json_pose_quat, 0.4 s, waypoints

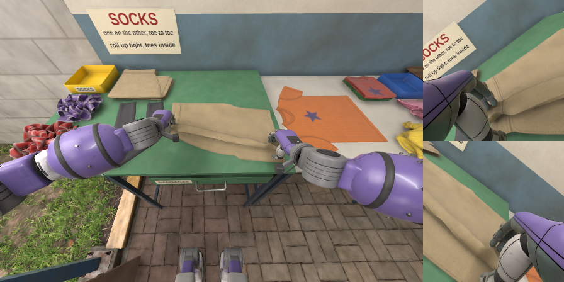R 439 -232 858, 26 0 -97, 97 0 26, 46, tips 15 16 124, 21 77 125, 4 77 125, -12 78 122. L 534 166 859, 26 0 -96, -96 0 -26, 46, tips 14 -16 124, 21 -77 126, 4 -78 126, -12 -78 122. Base. Head 0 55. Camera 156 0 1309, 57 0 -82, 0 -100 0
{"right": {"position": [0.439, -0.232, 0.858], "rotation": [0.094, 0.700, 0.702, 0.093], "gripper": 0.046, "thumb": [0.015, 0.016, 0.124], "index": [0.021, 0.077, 0.125], "middle": [0.004, 0.077, 0.125], "ring": [-0.012, 0.078, 0.122]}, "left": {"position": [0.534, 0.166, 0.859], "rotation": [0.094, -0.700, 0.701, -0.094], "gripper": 0.046, "thumb": [0.014, -0.016, 0.124], "index": [0.021, -0.077, 0.126], "middle": [0.004, -0.078, 0.126], "ring": [-0.012, -0.078, 0.122]}, "base": [0.000, 0.000, 0.000], "head": [-0.001, 0.961]}

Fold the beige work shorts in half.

{"right": {"position": [0.454, -0.227, 0.860], "rotation": [0.062, 0.703, 0.706, 0.061], "gripper": 0.053, "thumb": [0.015, 0.012, 0.124], "index": [0.021, 0.082, 0.125], "middle": [0.004, 0.082, 0.125], "ring": [-0.012, 0.082, 0.122]}, "left": {"position": [0.548, 0.158, 0.861], "rotation": [0.062, -0.704, 0.705, -0.062], "gripper": 0.051, "thumb": [0.015, -0.013, 0.124], "index": [0.021, -0.081, 0.126], "middle": [0.004, -0.081, 0.126], "ring": [-0.012, -0.082, 0.122]}}
